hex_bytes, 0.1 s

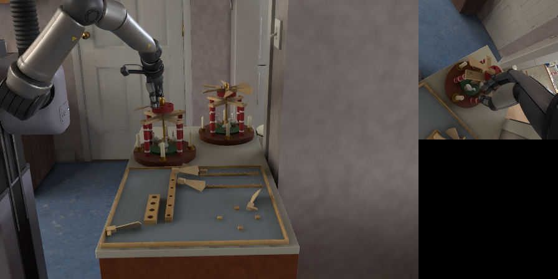R -178 383 1335, 10 99 -13, -8 14 99, 7, tips 13 30 103, 20 51 104, 5 50 104, -9 34 55. Base. Camera 598, 0 35 94, 100 1 0

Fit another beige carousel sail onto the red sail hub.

7BB75087388E8B1909CFB800800800800800800800800800800800800800800800
